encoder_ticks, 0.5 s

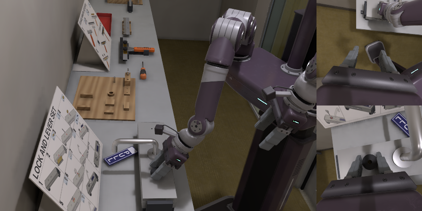R joints -38 67 4 86 102 -29 134, 526 35 93, 49 -23 -84, -42 -91 0, 42. L joints 28 -6 23 121 31 43 98, 348 254 345, 22 -29 -93, -53 -84 14, 60. Torso joints 859. Base. Camera 969 685 879, -46 -69 -56, -86 50 8
1621,2805,2094,3023,3212,1713,3572,42,2370,1978,2312,3421,2402,2541,3162,60,859,0,0,2048

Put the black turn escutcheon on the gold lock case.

1621,2807,2094,3022,3212,1713,3571,54,2370,1979,2312,3420,2402,2542,3162,60,859,0,0,2048
